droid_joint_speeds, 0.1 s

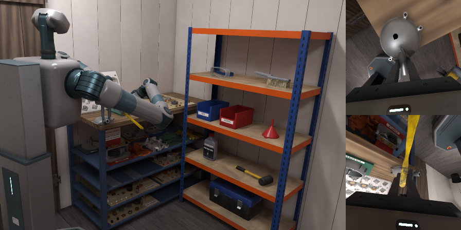R joints 58 22 -50 90 -88 83 -47, 609 29 960, -16 69 -71, -97 -23 0, 21. L joints 96 29 -111 112 -92 71 138, 535 108 887, -1 0 -100, 82 -58 0, 26. Torso joints 714. Base. Camera -822 -1152 1470, 84 47 -28, 50 -86 4

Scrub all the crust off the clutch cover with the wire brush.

[0.00, 0.00, 0.00, 0.00, 0.00, 0.00, 0.00, 1.00, -0.03, -0.09, 0.05, -0.19, 0.02, 0.04, 0.81, 1.00, 0.000, 0.000, 0.000, 0.00]
